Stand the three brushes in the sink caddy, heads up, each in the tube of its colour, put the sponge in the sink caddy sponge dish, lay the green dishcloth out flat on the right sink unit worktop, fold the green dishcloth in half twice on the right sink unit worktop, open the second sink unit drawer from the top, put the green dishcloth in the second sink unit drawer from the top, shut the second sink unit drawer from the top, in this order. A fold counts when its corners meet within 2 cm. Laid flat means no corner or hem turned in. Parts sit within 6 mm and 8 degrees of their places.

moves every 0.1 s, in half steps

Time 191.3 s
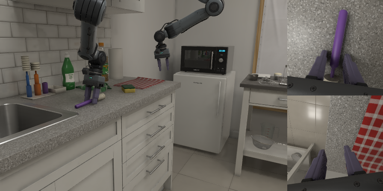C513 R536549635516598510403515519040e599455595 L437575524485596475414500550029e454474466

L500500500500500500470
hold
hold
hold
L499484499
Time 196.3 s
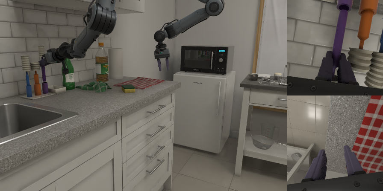C513 R536549635516598510403514519040e599455596 L363535574419535547449500414016e460481485

L500530500
L500536500
L500540500
L501542501
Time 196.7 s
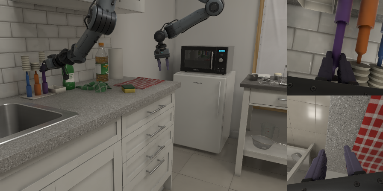C513 R536549635516598510403514519040e599455596 L363542574419535547449500414016e460482488

L500542500
L500534500
L500520500
L501510499
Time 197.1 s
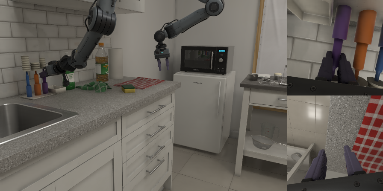C513 R536549635516598510403515519040e600454596 L363549574419535547449500414016e459482493

hold
L500500500
hold
L500500500500500500517
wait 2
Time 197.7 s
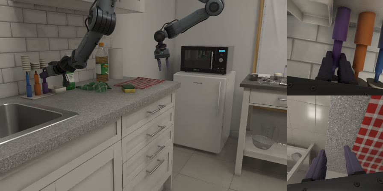C513 R536549635516598510403515519040e599455595 L363550574419535547450500414016e459482493

hold
hold
hold
L501500499
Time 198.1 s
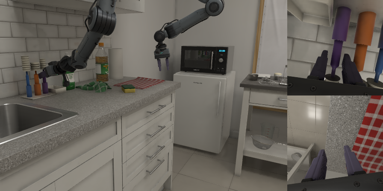C513 R536549635516598510403514519040e599455595 L363550574419535547449500414033e459482493

L511498492
L529496483
L557496473500502497500
L578494469499506496540
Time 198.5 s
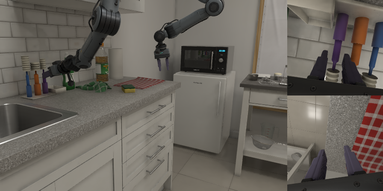C513 R536549635516598509403515519040e599455595 L375548568421537549448500415033e467482483

L591498482496512493540
L593502499493518487540e525488437
L590506516492524483540
L589508525493528482539
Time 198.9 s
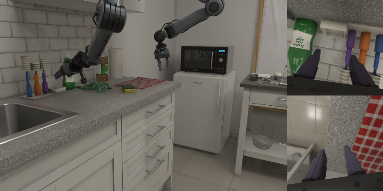C513 R536549635516598509403515519040e599455595 L393549570433547557436502423070e471480473

L590510530492530480500
L590510530492530480500
L593510530490530481500
L597510528489530483500
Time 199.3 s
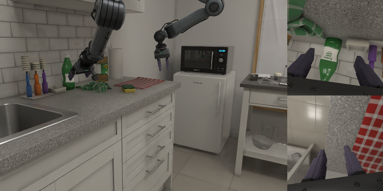C513 R536549635516598509403515519040e599455595 L413551577454560566421508439088e470478466

L603512528489530483500
L604512527488528484500
L607510527486524488500
L607508524486522491500e510504507
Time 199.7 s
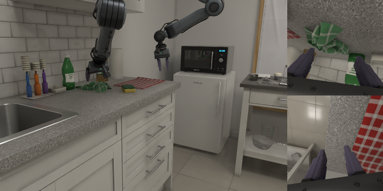C513 R536549635516598510403515519040e599455595 L437554583474570567412511455088e472478466

L607510521486520497500e515506510
L604510519486518500500
L607510519484516501500
L604508519484514504500
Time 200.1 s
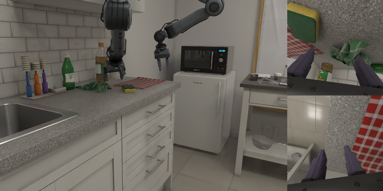C513 R536549635517598510403515519040e599455595 L460556587483577561406506466088e477479469

L600508517486512505500
L592508514487510504500
L569506511491508503500
L544504508494506503500
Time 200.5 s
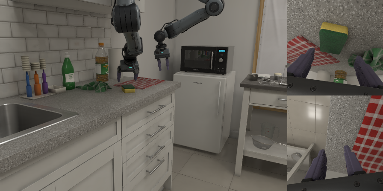C513 R536549635517598510403515519040e599455595 L479557590485582556404500473088e485481475

L520502503
L506500500
hold
hold
L498512510
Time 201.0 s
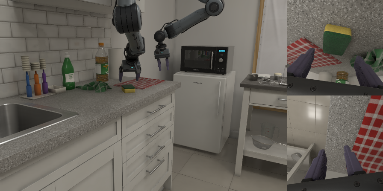C513 R536549635516598510403515519040e599455595 L480557590485582555404500473088e485481475

L497528520
L492542530
L491550531
L495540524
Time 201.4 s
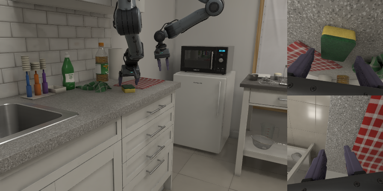C513 R536549635516598510403514519040e600455595 L478566596485582555404500473088e486483484

L498526513
hold
L499504499
hold
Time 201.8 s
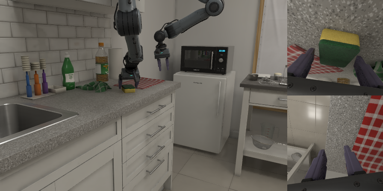C513 R536549635516598510403515519040e599455595 L478570597485582555404500473088e486484487

L500500500499500501460
L500500500499500501460
L501500501500502500460
L500500500
